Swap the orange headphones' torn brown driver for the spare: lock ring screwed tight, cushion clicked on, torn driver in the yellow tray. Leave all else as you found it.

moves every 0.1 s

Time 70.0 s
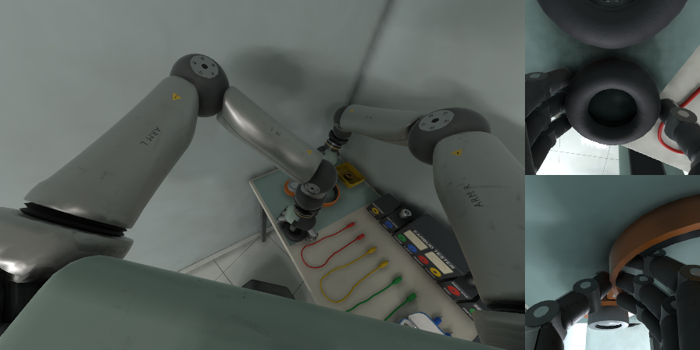C552 R551650363464589472561500421000t500492644i523513643m500508646r477509645e578550308 L529651306500600500577500437076t500548645i523457647m500454647r477457647e472538327

Lt500498500m500503500
Lt500480498i500511499m500511499r500511499
Lt500461492i500520497m500522497r500520497
Lt500459490i500522496m500525496r500521496
L499499499t500458489i500524495m500528496r500523496
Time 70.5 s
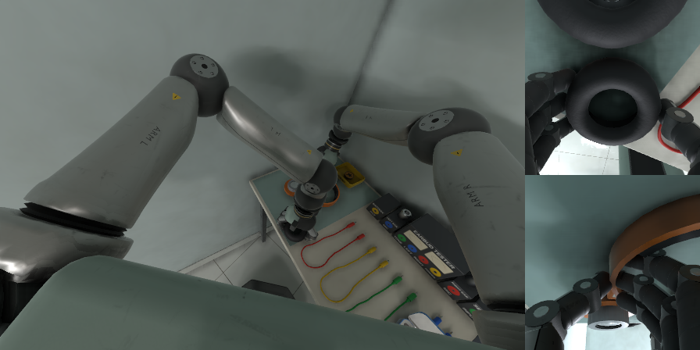C552 R551650363464589472561500421000t500492644i523513643m500508646r477509645e578550308 L529651306500600500577500437073t500546645i523461646m500456646r477462646e472538327

L499495499
L499489500
L500477500
L500468499
L500469499
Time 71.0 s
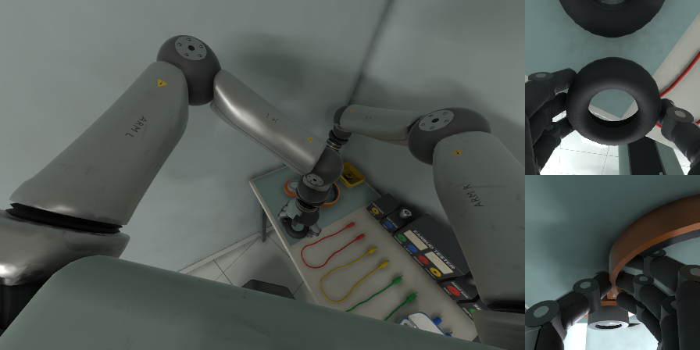C552 R551650363464589472561500421000t500492644i523513643m500508646r477509645e578550308 L529642306500600500577500437073t500546645i523462646m500456647r477462646e469532326

L499477500
L499488500
hold
hold
Rt500527484i500484492m500476486
L499500500500499500500
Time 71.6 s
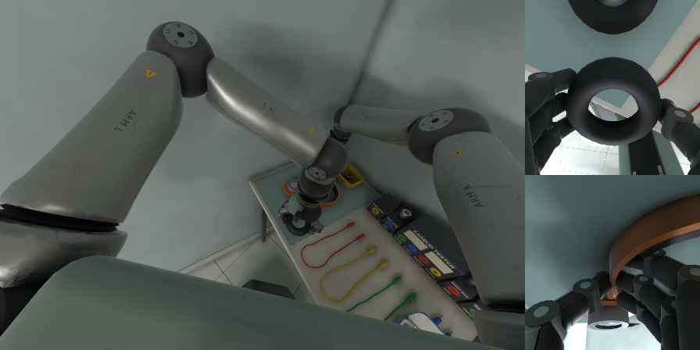C552 R551650363464589472561500421000t500492644i523513643m500508646r477509645e578550308 L529636306500600500577500436073t500546645i523462646m500456647r477462646e468528326

L500499505500498500500
L500499513500497500500
L501498525500494500500
L502498536500492500500
L502497543500490500500
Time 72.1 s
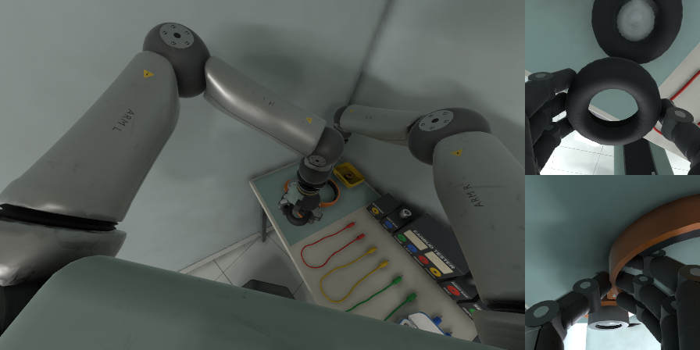C552 R551650363464589472561500420000t500491644i523513643m500508646r477509645e578550308 L530636317500600500582500443073t500546645i523462646m500456647r477462646e466528327

L502497546500490500500
L503497548500489500500
L503498548501489500500
L502499543501490500500
L502501537501492500500
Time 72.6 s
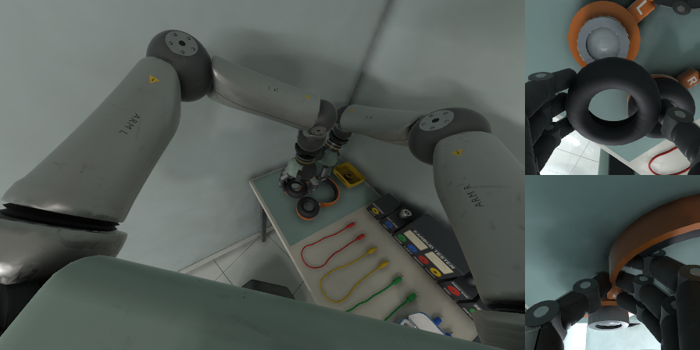C552 R551650363464589472561500421000t500491644i523513643m500508646r477509645e578550308 L532635342499600500592500461073t500546645i523462646m500456647r477462646e466531327

L501507528501494500500
L501511517500496499500
L500511508
L499508502
L499504499501500500500
